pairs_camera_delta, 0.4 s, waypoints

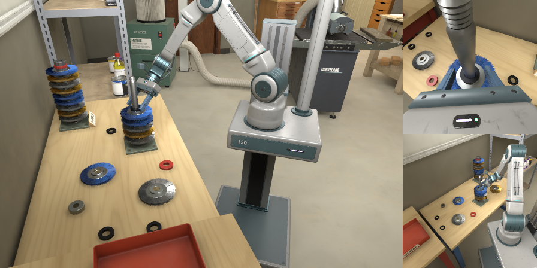R -282 -123 1212, -48 86 -18, -78 -33 53, 69. Base. Camera 730, 1 -85 -52

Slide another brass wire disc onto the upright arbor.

position x=+18 y=-39 z=+40 rotation rx=-0.6 ry=+6.8 rz=+4.7 | base forward=+0 left=+0 turn_left=+0.0
